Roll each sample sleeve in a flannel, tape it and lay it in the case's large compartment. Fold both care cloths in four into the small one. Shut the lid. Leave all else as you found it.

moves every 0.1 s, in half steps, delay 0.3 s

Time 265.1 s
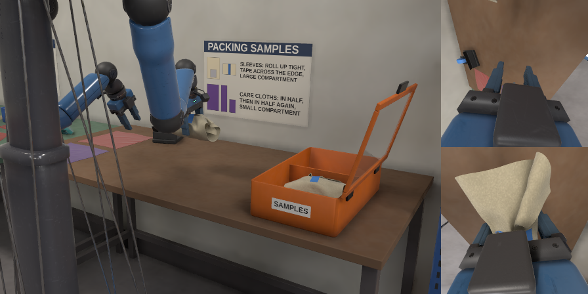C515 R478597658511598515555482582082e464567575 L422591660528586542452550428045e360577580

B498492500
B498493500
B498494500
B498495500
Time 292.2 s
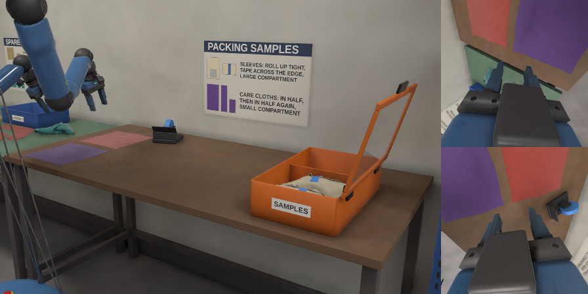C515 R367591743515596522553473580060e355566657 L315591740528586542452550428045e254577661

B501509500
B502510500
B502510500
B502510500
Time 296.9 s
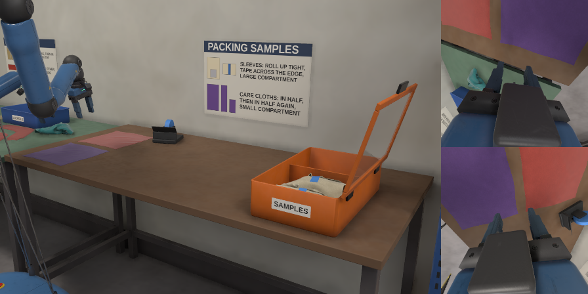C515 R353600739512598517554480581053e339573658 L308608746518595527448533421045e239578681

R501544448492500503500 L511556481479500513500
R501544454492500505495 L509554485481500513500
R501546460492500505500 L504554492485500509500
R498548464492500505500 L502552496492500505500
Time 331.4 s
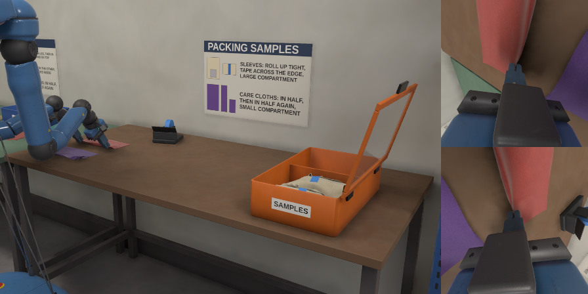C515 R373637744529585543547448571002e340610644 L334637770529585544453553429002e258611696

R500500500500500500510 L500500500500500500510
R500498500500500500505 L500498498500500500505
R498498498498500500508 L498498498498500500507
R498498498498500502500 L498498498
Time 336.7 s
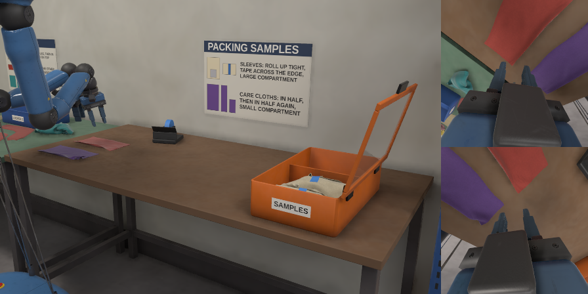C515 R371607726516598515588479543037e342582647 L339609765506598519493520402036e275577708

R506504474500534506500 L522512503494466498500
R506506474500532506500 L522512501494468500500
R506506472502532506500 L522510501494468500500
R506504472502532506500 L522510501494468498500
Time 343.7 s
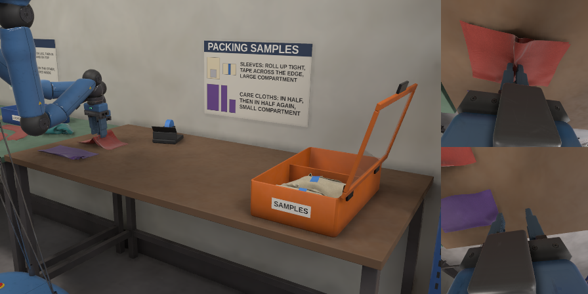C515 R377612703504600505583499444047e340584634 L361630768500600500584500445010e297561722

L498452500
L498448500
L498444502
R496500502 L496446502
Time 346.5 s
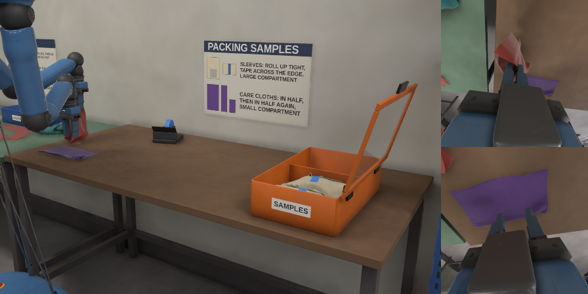C515 R341619721501600501583499444047e337583644 L332601785500600500584500445010e282567727

hold
hold
hold
hold
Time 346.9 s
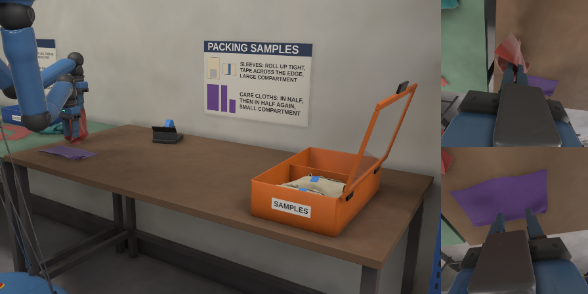C515 R341619721501600501583499444047e337583644 L332601785500600500584500445010e282567727

hold
hold
hold
hold
hold
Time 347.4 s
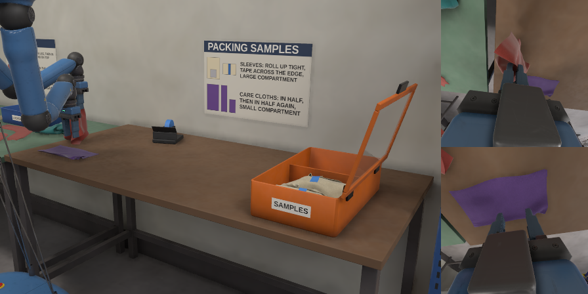C515 R341619721501600501583499444047e337583644 L332601785500600500584500445010e282567727

R500494500e500494498 L500492500e500494500
R500478500e500478498 L500478500e500480500
R500462500e500464500 L500462500e500464500
R498454498e500458500 L500454498e500458500
R498456498e500458500 L498454498e500458500
R500464500e500460498 L498464498e498460498
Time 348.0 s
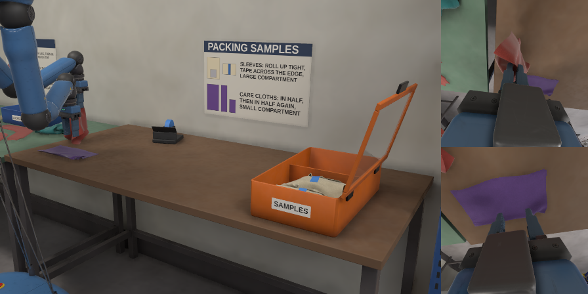C515 R341617721501600501583499444047e337581644 L332598785500600500584500445010e282565727

R500478500e500472498 L500480500e498474498
hold
hold
hold
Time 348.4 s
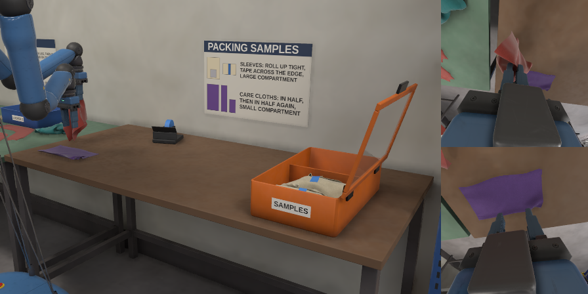C515 R341608721501600501583499444047e337571644 L332589784500600500584500445010e282556727

hold
hold
hold
R500500500
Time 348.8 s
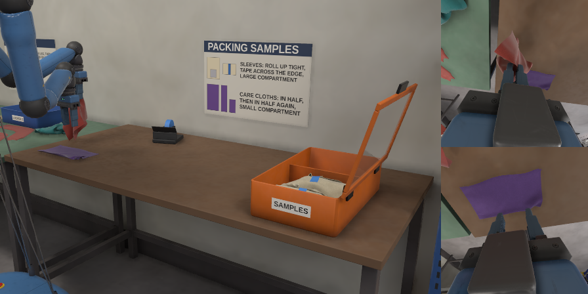C515 R341607721501600501583499444047e337570644 L332588785500600500584500445010e282554727

hold
hold
hold
R512496493500486498500 L492494497504514500500
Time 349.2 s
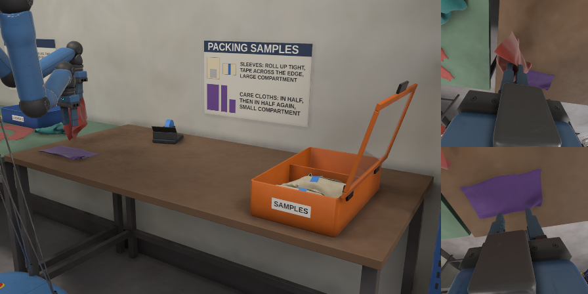C515 R341607721501600501583499444047e337570644 L332588784500600500584500445010e282554727

R527492488500472496500 L486490497508528501500
R531490486500466494500 L484490495510534503500
R529492486502466494500 L484492495510534503500
R529492486502466494500 L484492495510532503500
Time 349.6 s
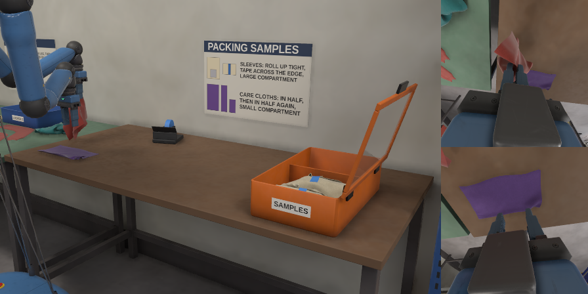C515 R342607721502600501585499448047e337570644 L332588784500600501581501441010e282555727

R531492486500466494500 L484490495510532503500
R531492486500468494500 L486488495510534503500
R529492486500468494500 L484488495510534503500
R529492486500466494500 L484488495510532503500
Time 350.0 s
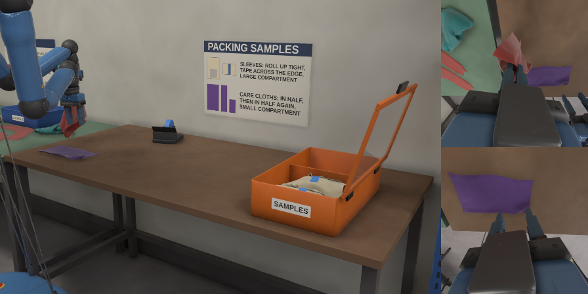C515 R349605718505600503596496472047e338571641 L328586784500600509563507423010e279558723

R529492488500466494500 L484488495508532503500
R531492488501466492500 L484488495508532503500
R529492488501466492500 L486488495510532503500
R529492488500468494500 L486490495510534503500
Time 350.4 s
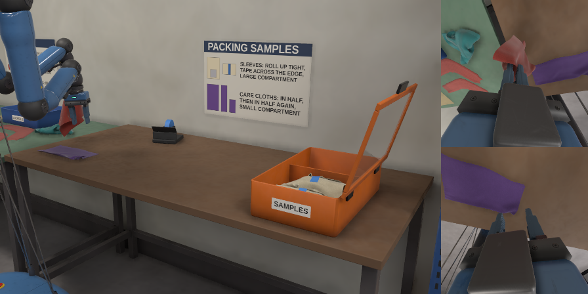C515 R356603715508600505600492497047e338571637 L325583783501599517541515410010e276561719

R529492488500468494500 L486490495510534503500
R529492486500466494500 L484490495510532503500
R529490486500466494500 L486488495510532503500
R529492488500468494500 L486490495508532503500
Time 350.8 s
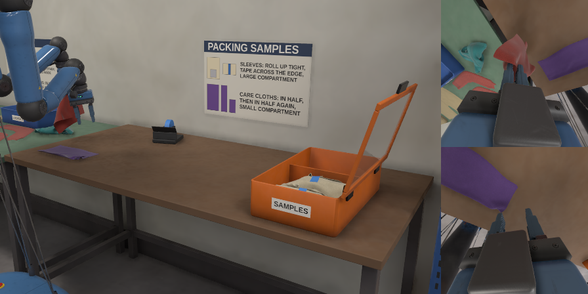C515 R363601712512599508596487523047e338571635 L322581781505597523517522404009e273563716

R529492488500468494500 L486490495508532503500
R529492488500466494500 L486490493510532501500
R529492488500466494500 L486488493510534501500
R529492488500468494500 L486488493510534503500
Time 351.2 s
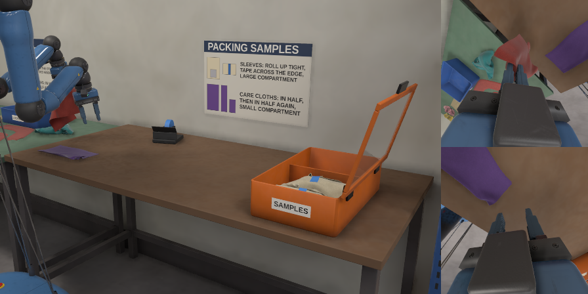C515 R369600709513598512587483547047e338572632 L318578780509596528492529405009e269565713

R529492486500468494497 L486488495510532503500
R529492486500466494500 L486490495508532503500
R527492490500468494500 L488490493508530503500
R514494495500482496500 L492494496506518500500
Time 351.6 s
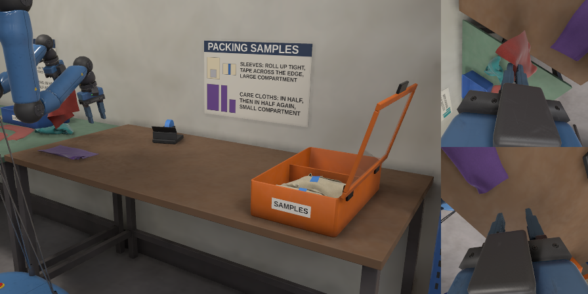C515 R376598706514598516571479567047e338572630 L315576779516593532467535412009e265567710

R504498498
hold
R500500500500500500500
hold
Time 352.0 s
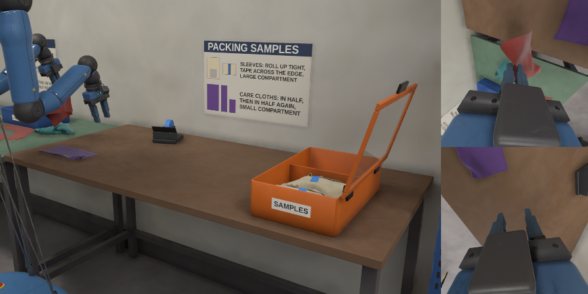C515 R381596704514597519554476581044e338572629 L313574778522592533450540423009e262568707

hold
hold
B500498500
B500494500
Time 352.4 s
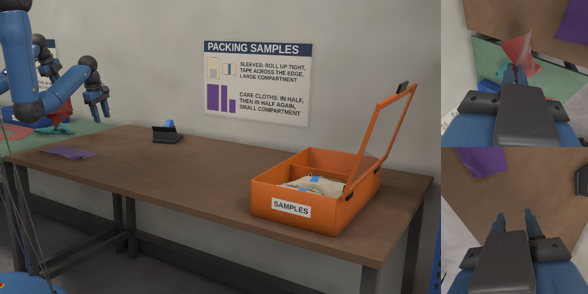C515 R381596704514597519554476581044e337572629 L313574778522592533450540423009e262568707

B500489500
B500483500
B499478500
B499473500
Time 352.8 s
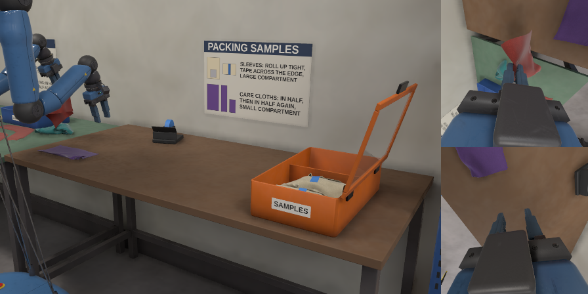C515 R381596704514597519554476581044e338572628 L313574778522592533450540423009e263568707

B499468500
B500464500
B500460501
B499456501
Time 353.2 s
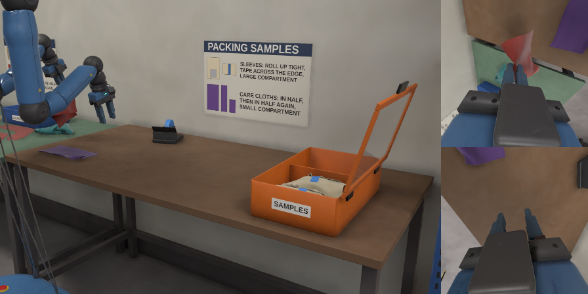C515 R389596698514597519554476581044e346572623 L321574772522592533450540423009e270568701

B499453500
B499450500
B499447500
B499444500
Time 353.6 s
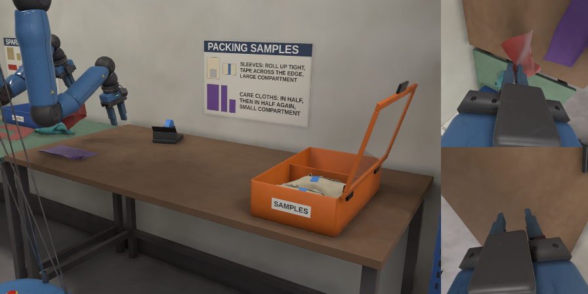C515 R404596689514597519554476581044e361572613 L335574762522592533450540423009e285568691

B499442500
B499441501
B499440501
B499439500
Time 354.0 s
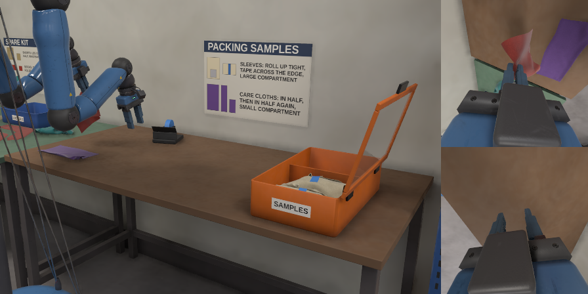C515 R423596675514597519554476581044e380572600 L355574749522592533450540423009e304568678

B499440500
B499440501
B499441501
B499442500
